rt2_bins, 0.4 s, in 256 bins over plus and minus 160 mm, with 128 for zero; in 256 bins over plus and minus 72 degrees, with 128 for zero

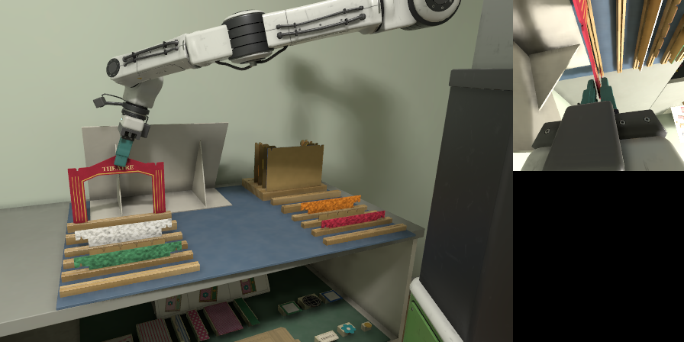R 428 702 189, -14 30 -94, -90 -43 0, 12. Base. Camera -505 316 427, 96 2 -26, 3 -100 3

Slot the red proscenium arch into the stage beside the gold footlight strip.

0 128 128 128 128 128 128 254 128 128 128
